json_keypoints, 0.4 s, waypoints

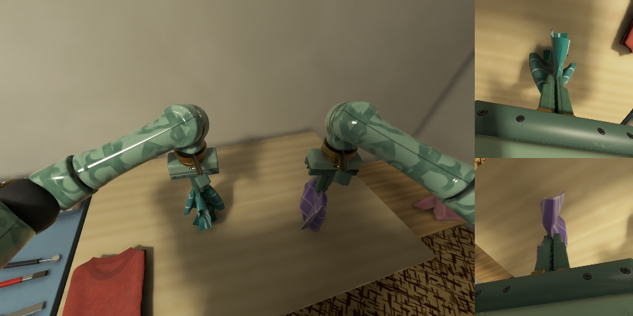R 497 -224 979, 3 0 -100, 0 100 0, 2. L 497 103 980, 9 1 -100, -18 98 0, 2. Base. Head 0 42. Camera 142 0 1404, 74 0 -67, 0 -100 0
{"right": {"points": [492.9, -223.9, 1098.7, 496.8, -235.2, 978.7, 496.9, -212.7, 978.7]}, "left": {"points": [486.0, 101.5, 1099.4, 494.6, 113.8, 979.9, 498.7, 92.0, 980.0]}, "base": [0.0, 0.0, 0.000], "head": [0.001, 0.732]}

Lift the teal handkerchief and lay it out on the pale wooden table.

{"right": {"points": [488.0, -217.0, 1121.6, 491.3, -226.5, 1001.6, 491.4, -206.5, 1001.7]}, "left": {"points": [475.2, 110.8, 1121.3, 485.1, 125.2, 1001.9, 489.1, 100.5, 1001.9]}, "base": [0.3, -0.1, 0.000]}
